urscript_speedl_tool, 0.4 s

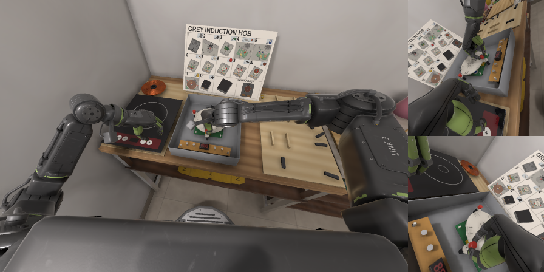R 15 473 364, -1 100 1, -33 -1 94, 3, tips 16 34 124, 16 59 125, 7 45 63, -10 43 56, -22 42 51. L -204 442 314, 2 100 3, -83 3 -55, 37, tips 15 -21 124, 23 -73 125, 7 -72 125, -10 -40 66, -22 -39 60. Base. Head 3 55. Camera 550, 0 82 57, 100 0 0

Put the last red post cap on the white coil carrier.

speedl(in_tool([-0.002, -0.011, 0.007, 0.03, -0.01, 0.00]), a=5) # right
rq_move(255) # right
set_thumb([0.000, 0.000, 0.000]) # right
set_index([0.000, 0.000, 0.000]) # right
set_middle([0.000, 0.000, 0.000]) # right
set_ring([0.000, 0.000, 0.000]) # right
set_little([0.000, 0.000, 0.000]) # right
speedl(in_tool([0.000, 0.000, 0.000, 0.00, 0.00, 0.00]), a=5) # left
rq_move(157) # left
set_thumb([0.000, 0.000, 0.000]) # left
set_index([0.000, 0.000, 0.000]) # left
set_middle([0.000, 0.000, 0.000]) # left
set_ring([0.000, 0.000, 0.000]) # left
set_little([0.000, 0.000, 0.000]) # left
set_base([0.000, 0.000, 0.000])
set_head([0.00, 0.00])
